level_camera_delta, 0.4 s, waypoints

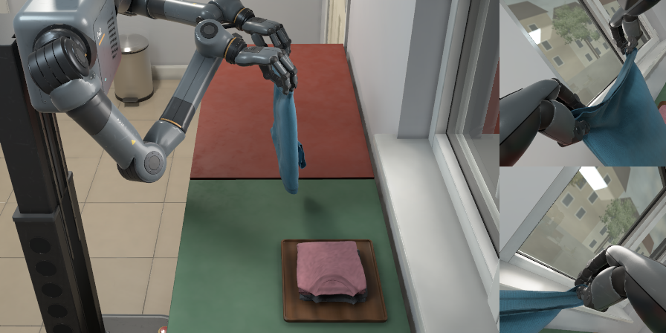R 80 762 1405, 53 81 -25, 73 -59 -34, 0, tips 16 46 120, 24 58 125, 6 59 124, -13 54 121. L 66 804 1633, 43 83 -35, -70 55 46, 0, tips 17 -43 121, 24 -56 124, 6 -54 123, -13 -51 121. Base. Camera 1224, -1 58 81, 100 1 0

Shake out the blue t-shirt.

R495504504501496501500t504517492i499485494m500494497r500500500 L504475508509484509500t503481491i499514494m500504498r500500500 B500500500
